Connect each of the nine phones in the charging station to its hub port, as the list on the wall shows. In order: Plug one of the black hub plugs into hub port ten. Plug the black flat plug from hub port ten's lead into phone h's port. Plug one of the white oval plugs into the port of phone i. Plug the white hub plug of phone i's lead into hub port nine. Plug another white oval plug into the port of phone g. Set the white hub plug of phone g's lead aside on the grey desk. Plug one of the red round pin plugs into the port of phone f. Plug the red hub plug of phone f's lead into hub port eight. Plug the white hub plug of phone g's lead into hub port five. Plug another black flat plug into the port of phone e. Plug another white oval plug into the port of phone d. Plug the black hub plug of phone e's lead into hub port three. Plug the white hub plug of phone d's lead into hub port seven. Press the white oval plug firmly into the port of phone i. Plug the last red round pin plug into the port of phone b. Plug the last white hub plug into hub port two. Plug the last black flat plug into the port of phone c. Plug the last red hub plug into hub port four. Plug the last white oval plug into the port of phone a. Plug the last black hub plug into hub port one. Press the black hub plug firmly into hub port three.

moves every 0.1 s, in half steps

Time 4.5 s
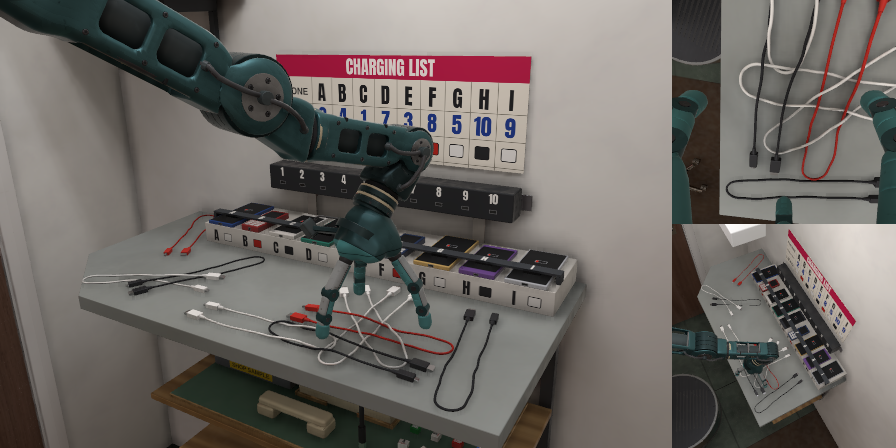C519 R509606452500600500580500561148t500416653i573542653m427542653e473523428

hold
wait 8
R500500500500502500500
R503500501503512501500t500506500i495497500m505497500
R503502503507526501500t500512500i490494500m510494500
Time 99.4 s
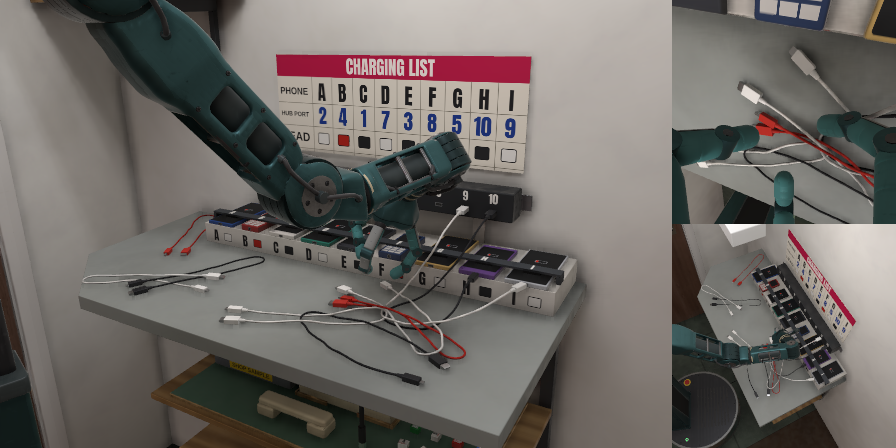C519 R513607495470595507555523420051t500469637i535520647m474515637e486557439

R510514498542532496500i490494489m505497500
R507514497538530496500i490494493m505497500
R505512496530526497500t500501500i490494498m504498500
R504510498523518498500t500503500i491495500
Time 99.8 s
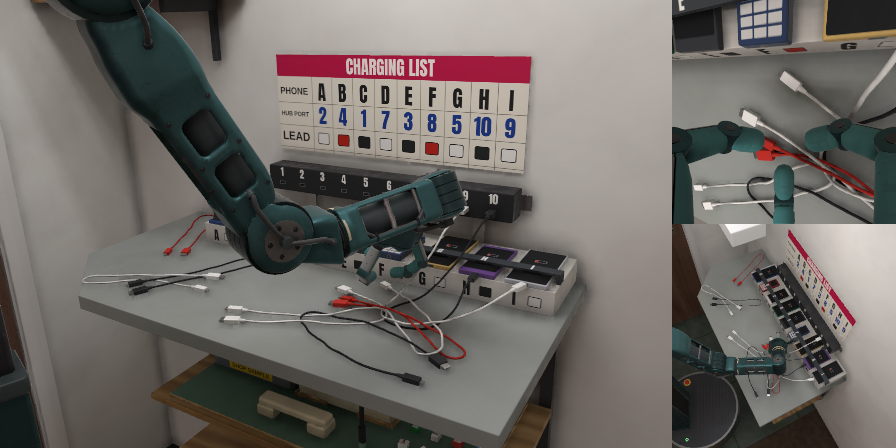C519 R515610495478590538538544419034t500473637i523513637m481511637e476565427

R504508498517514499500t500505500i495497500
Rt500506500i496498500
R500500500502502499500
Rt500499499i499499499
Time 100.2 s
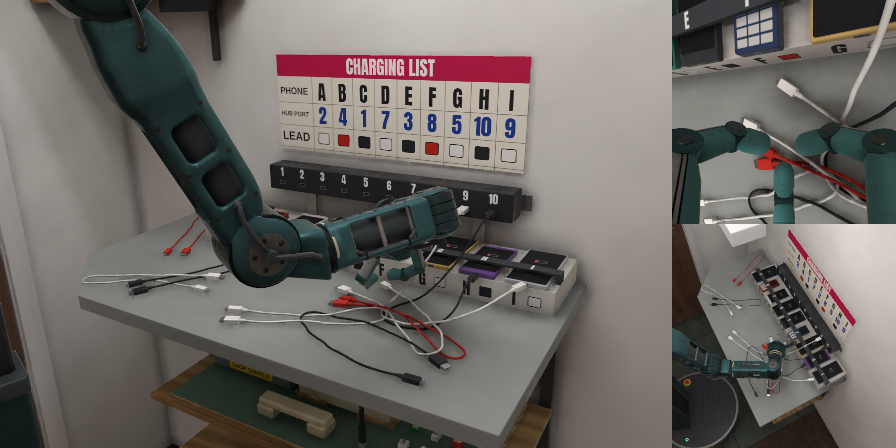C519 R515611495481586547533550420024t500478637i517510637m483510637e473567424

Rt500501499i496498498m504498498
R499502503t500502500i499500500m501500500
R497504517t500502499i497498498m503499498
R495508533t500502501i501501501m498501501
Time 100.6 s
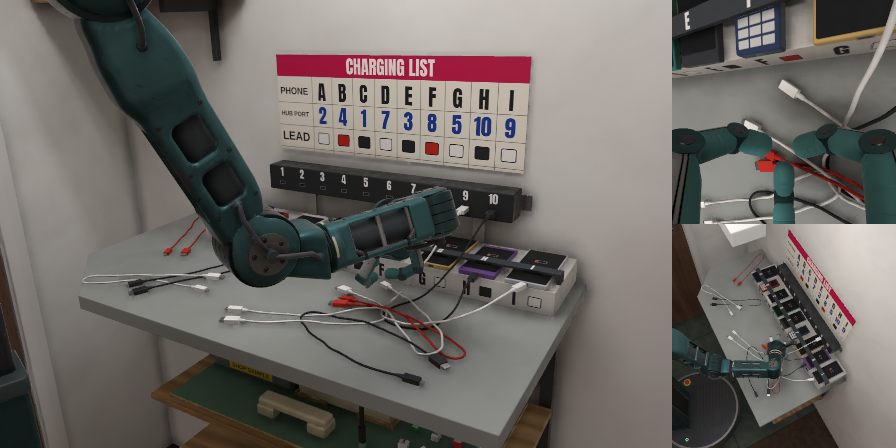C519 R515611497481586547533550420020t500480636i515509636m485509636e474567425

R492514550
R494520558t500501501
R501528555500502500500
R511534543
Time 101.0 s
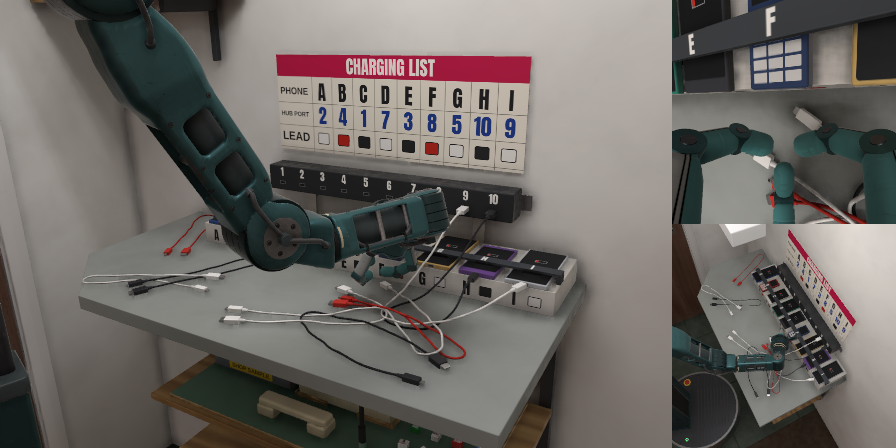C519 R514616508481587546533550420022t500481637i516509636m483510636e477564431

R519534522
R523530502
R519524493
R512520492t500503500i498499501m502499500
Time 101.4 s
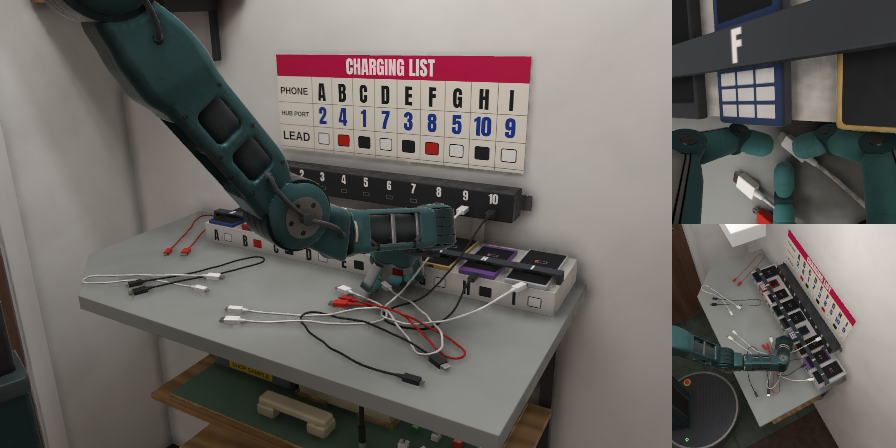C519 R518622511481586547532551420020t500481637i514508634m483510636e483560435

R504516494t500506500i498499502m504497500
Ri499499503
Rt500505500i499500504m504497500
Rt500505500i499500504m501500500
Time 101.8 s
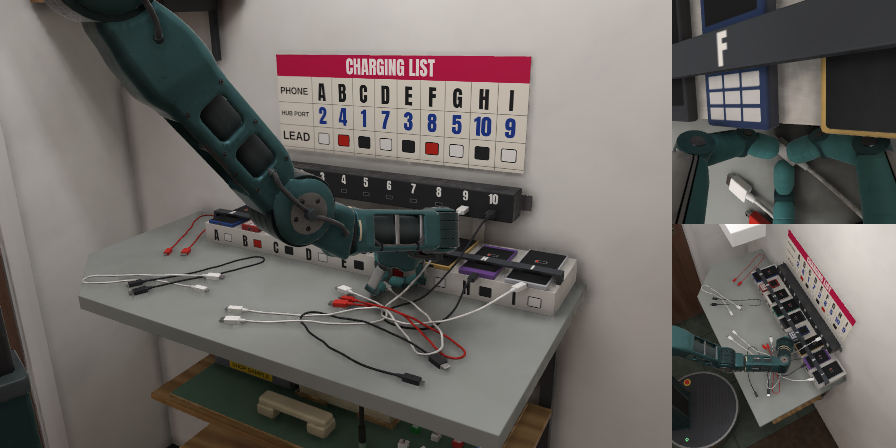C519 R520622510482586547533551420012t500487637i510506633m485509638e484559435

Rt500505500i499499503m501500499
Rt500505500i498499503
Rt500505500
Rt500505500i498499503
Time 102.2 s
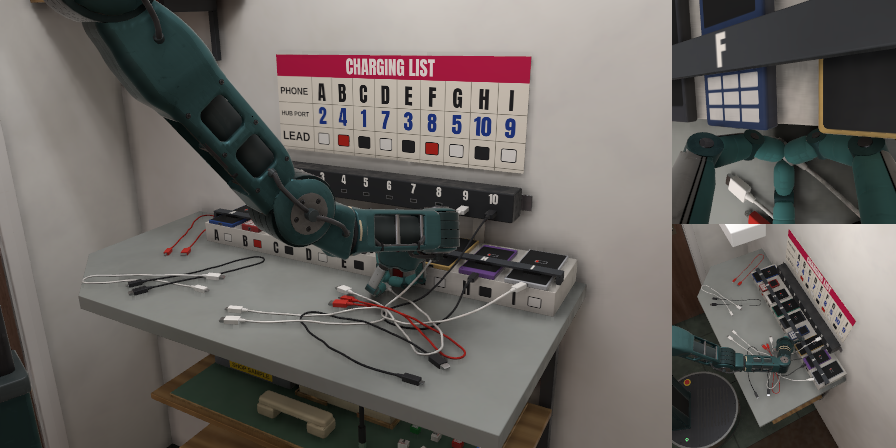C519 R520622510482586547533550420007t500492637i508505634m484509638e484559435

Rt500506500i498499503
Rt500506499
Rt500506498
Rt500502498i497498502
Ri497498501
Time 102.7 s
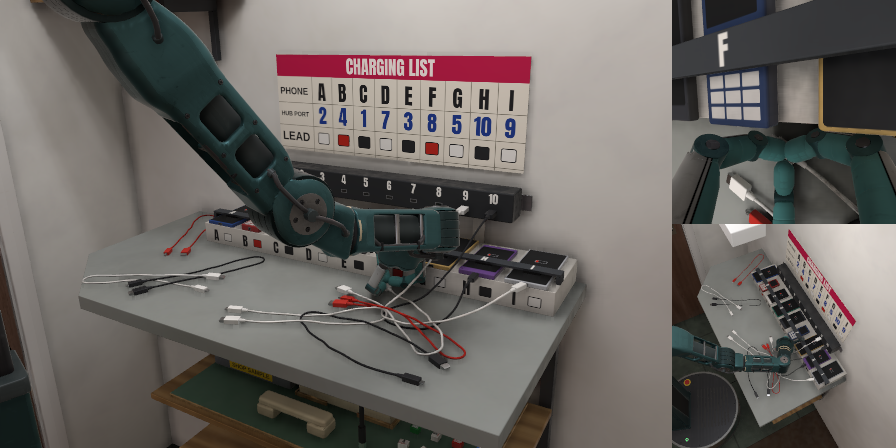C519 R520622510482586547533551420006t500494639i508504635m484509638e484559435

hold
Ri496498501
Rt500503498
hold
Rt500504497i499499500m504498498
R491512500t500506495i497498498m506497496
R491506500t500501496i500500499m504497497
R491498500t500493498i505503501m501499498
R493496499t500487500i508505502m499501500
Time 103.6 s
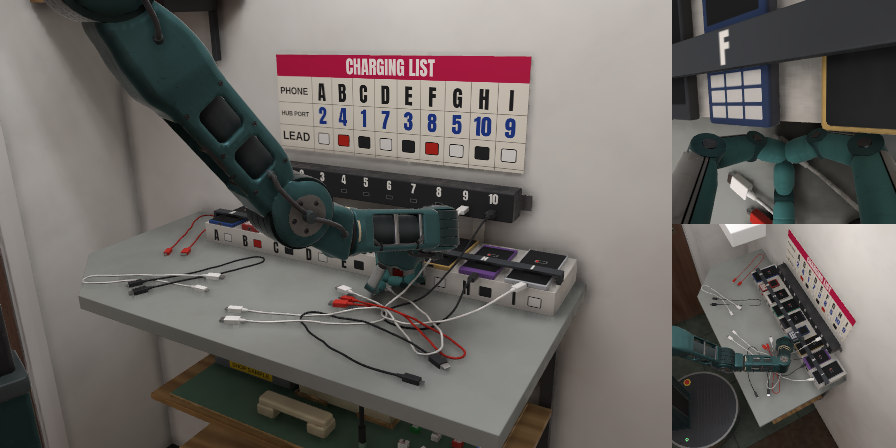C519 R519622510481587547532550420005t500493636i509505634m486508636e483560435

R497494499t500488500i509505502
R502494499500502500500i508504502
R504498500i504502501
R503502501500502500500i501500500
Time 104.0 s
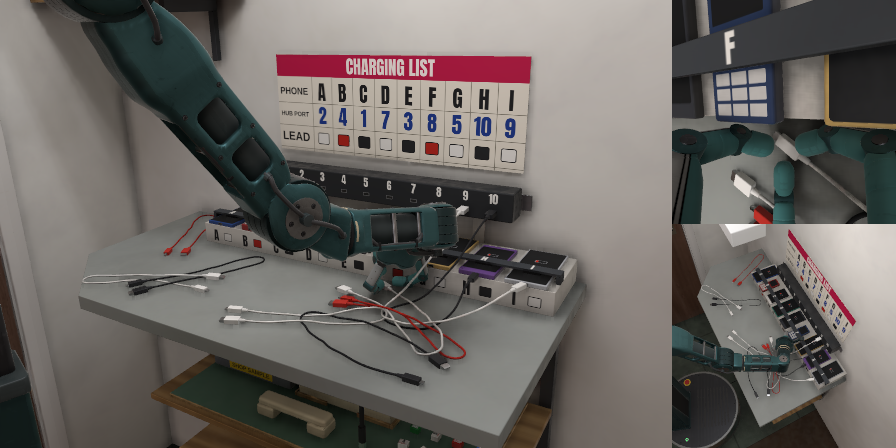C519 R519621510482587547532550419022t500481636i518510637m484509637e483560434

R503506501
R500510500
R500510500
R500510500
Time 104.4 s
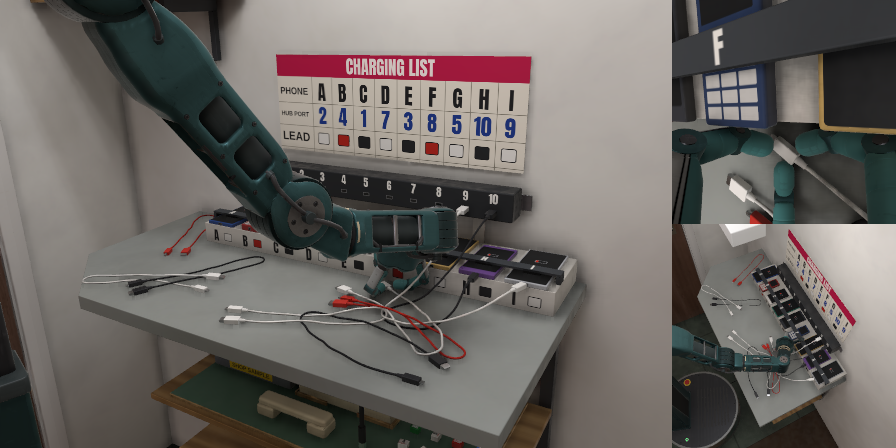C519 R519623510482587547531550419022t500481636i517510637m484509637e483560435

Rt500503500i497498500m503498500
R499506498t500505500i496498500m504497500
Rt500505500i496498500
Rt500504500i496497500m505497500
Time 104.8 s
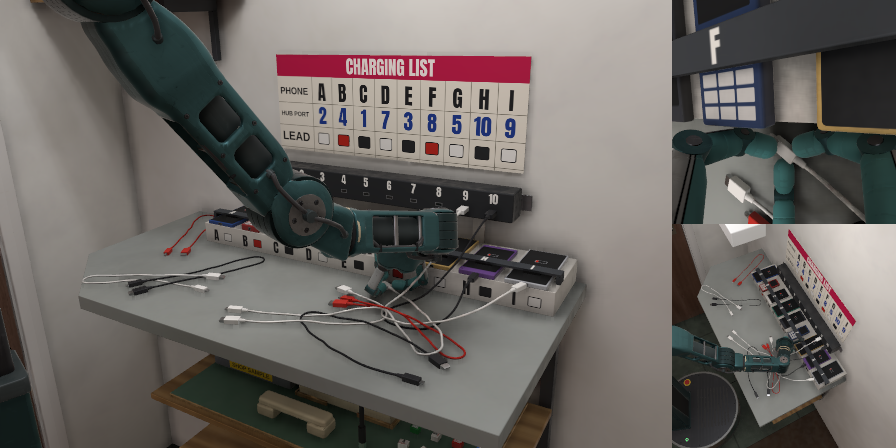C519 R520623510482587547531550419014t500485636i514508636m487508637e484559435

R498506501t500504500i498499500m501500500
Rt500504500i500500499
Rt500504500i500500499m500500499
Rt500504500
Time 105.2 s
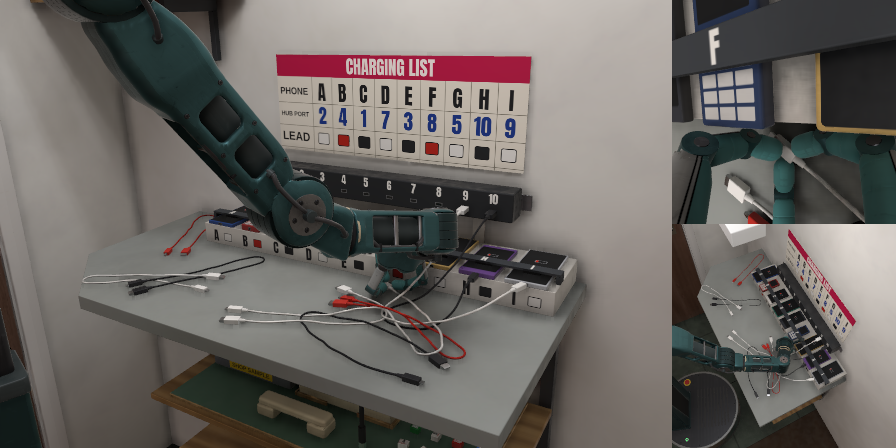C519 R520623510482587547531550419011t500489636i514508637m487507637e484559435

Rt500501499i498499499m503498498
Rt500502498i495497497m506497497
hold
Rt500502498i494496496m506496496
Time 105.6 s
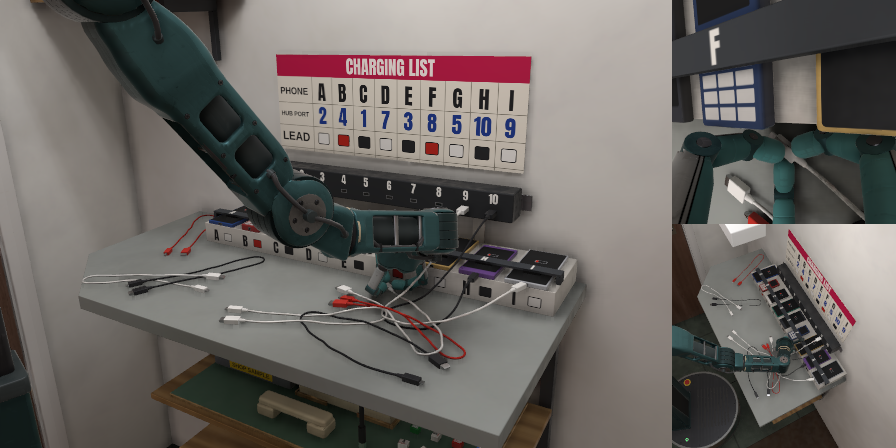C519 R520623510482587547531550419009t500492635i514508636m488507637e484559435

Rt500502499i493496496m507496496
Rt500502499i492496496m508496495
Ri492495495
Rt500502499i491495494m509495494
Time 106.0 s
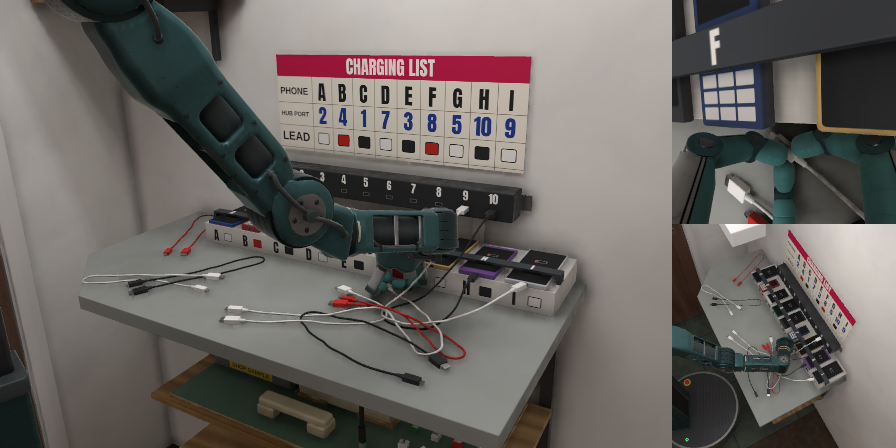C519 R520623510482587547531550419008t500494634i514508637m488507637e484559435

R501500502t500502499i490494494m510494493
Rt500502499i489494493m511494493
Rt500502499i488493493m512493492
Rt500502499i487493492m512493491
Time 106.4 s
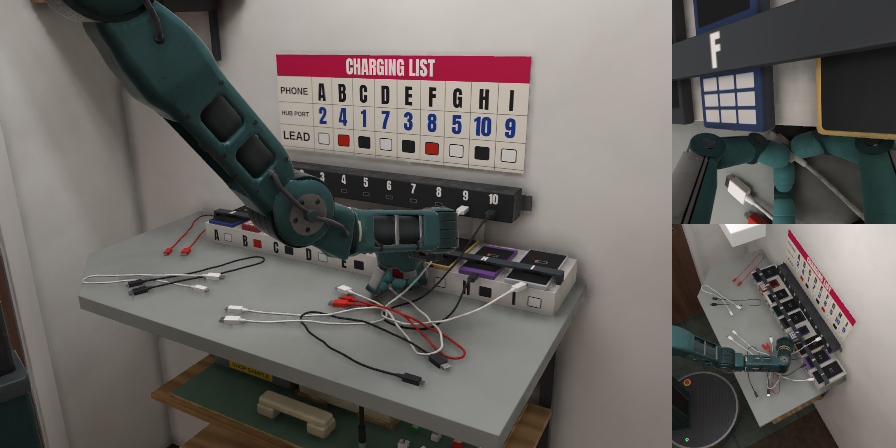C519 R520623510482587547531550419006t500497632i514508637m488507637e484559435

R499502498t500503499i486492491m513492490
Rt500503498i486492489m514492489
R496506495t500502499i485491490m515492489
R495510494t500502499i485491489
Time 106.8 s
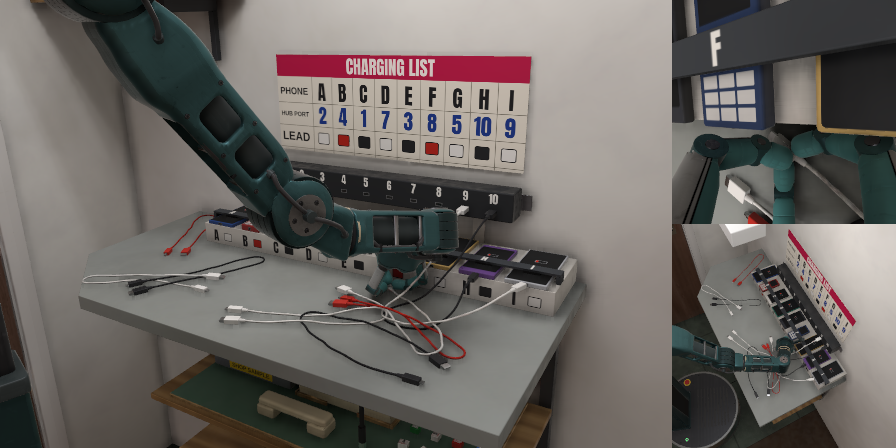C519 R520623510482586547532550419004t500499631i514508637m488507637e483559435

hold
hold
R496504495i484491489m516491488
R496498495t500502499
